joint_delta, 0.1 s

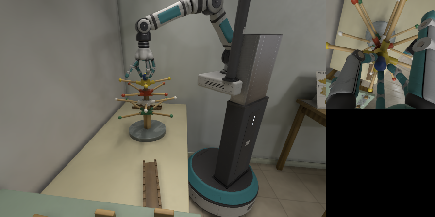R joints -72 30 83 0 67 -132, 242 573 381, 0 0 -100, -91 -42 0, 37, tips 0 -26 147, 113 -37 129, 15 21 147, -16 22 146, -112 -36 129. Torso joints 700. Base. Camera -560 1008 576, 75 -52 -41, -57 -82 0

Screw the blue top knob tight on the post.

R500500501499501265494t500505500i500500500m497496500r502497500l500501501 B500500500
